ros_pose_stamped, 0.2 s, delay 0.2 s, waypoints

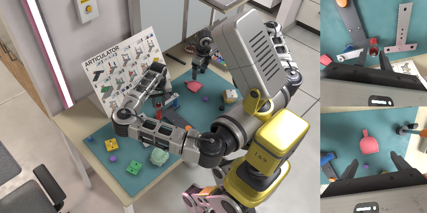R 462 -214 115, 0 0 -100, 17 -99 0, 94. L 440 91 125, 0 0 -100, 50 87 0, 34. Base. Camera -203 657 1138, 48 -43 -77, -67 -74 -1
right_pose: {position: {x: 0.4618, y: -0.2136, z: 0.1154}, orientation: {x: 0.996, y: 0.085, z: 0.000, w: 0.001}}
right_gripper: {position: 0.0936}
left_pose: {position: {x: 0.4404, y: 0.0906, z: 0.1250}, orientation: {x: 0.257, y: 0.967, z: 0.000, w: 0.001}}
left_gripper: {position: 0.0341}
base: {forward: 0.0000, left: 0.0000, turn_left: 0.000}

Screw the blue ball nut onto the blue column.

right_pose: {position: {x: 0.4624, y: -0.2142, z: 0.1156}, orientation: {x: 0.996, y: 0.085, z: 0.000, w: 0.000}}
left_pose: {position: {x: 0.4405, y: 0.0905, z: 0.1350}, orientation: {x: 0.259, y: 0.966, z: 0.001, w: 0.001}}
